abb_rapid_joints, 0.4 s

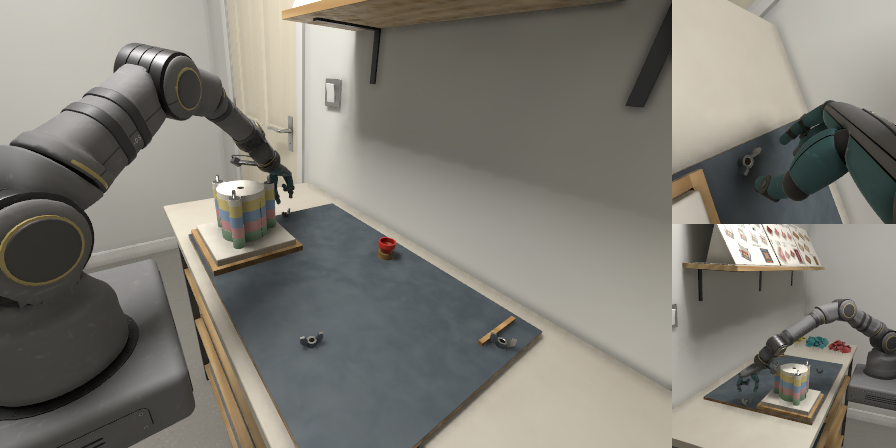R joints -38 52 9 68 -47 35 47, 533 383 75, 7 -16 -98, 91 42 -1, 28, tips 13 11 104, 13 67 105, 5 36 62. Torso joints 570. Base. Camera 169 -379 409, 53 72 -45, 82 -57 5
MoveAbsJ [-38.2,52.0,9.4,67.8,-47.1,35.2,46.7], vmax, fine, tool0;
g_MoveTo 27.9;
Set_thumb [12.7,11.4,104.3];
Set_index [12.7,67.4,105.4];
Set_middle [5.1,36.4,62.2];
Set_torso [570.2];
Set_base [0.0,0.0,0.0];

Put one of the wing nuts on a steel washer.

MoveAbsJ [-37.7,54.2,9.5,67.3,-48.7,32.6,46.6], vmax, fine, tool0;
g_MoveTo 28.3;
Set_thumb [12.8,11.3,104.2];
Set_index [12.8,67.2,105.4];
Set_middle [5.8,36.4,62.3];
Set_base [0.1,-0.1,0.0];
